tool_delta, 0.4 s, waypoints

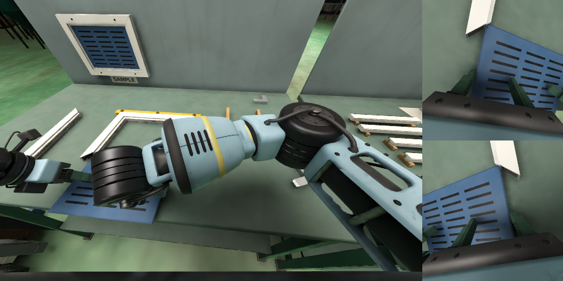R -169 378 180, -18 92 36, 97 23 -9, 73. L -379 378 200, 24 92 32, 97 -22 -9, 73. Base. Head 0 47. Camera 404, 0 73 68, 100 0 0

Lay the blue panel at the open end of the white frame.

R516496504503500500497 L516507506497500500497 B500500500
